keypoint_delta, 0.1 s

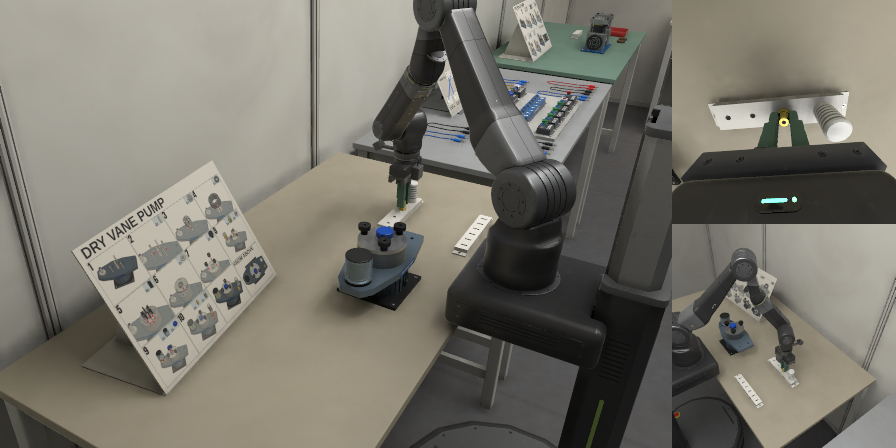R 195 756 1510, 0 100 0, 50 0 87, 16. Base. Camera 799, 1 48 88, 100 -1 0

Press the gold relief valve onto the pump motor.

R500500500504500507496500492 B500500500
